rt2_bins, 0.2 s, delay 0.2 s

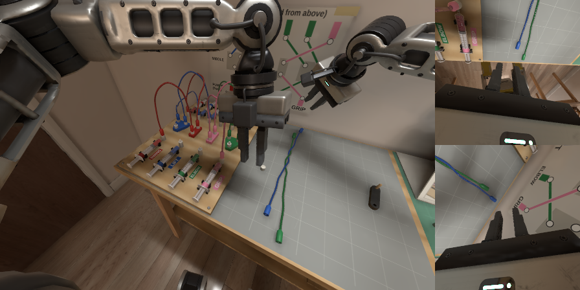R 619 -168 144, 53 7 -84, 67 58 47, 21. L 342 -2 150, -25 -15 -96, -29 -93 22, 21. Base. Head 13 43. Camera 121 18 378, 71 16 -68, 22 -98 0

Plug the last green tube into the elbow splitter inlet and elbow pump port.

0 136 124 106 93 136 159 205 122 116 107 149 151 137 207 128 128 128 128 128
